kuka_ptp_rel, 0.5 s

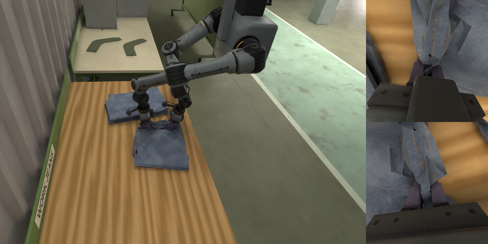R joints 58 -5 -106 83 -73 -51 5, 350 81 827, 35 -1 -94, -12 -99 -4, 22. L joints 76 1 -122 58 -65 15 -38, 462 68 824, -24 5 -97, 14 99 2, 18. Torso joints 518. Base. Camera 592 1172 1810, -22 -74 -64, -97 19 12

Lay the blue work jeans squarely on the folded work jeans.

R: PTP_REL {A1 0.53, A2 0.03, A3 0.68, A4 1.26, A5 -1.85, A6 -0.47, A7 1.44}
R: GRIP(12.2)
L: PTP_REL {A1 1.07, A2 0.05, A3 0.44, A4 1.11, A5 -1.32, A6 0.12, A7 0.74}
L: GRIP(8.6)
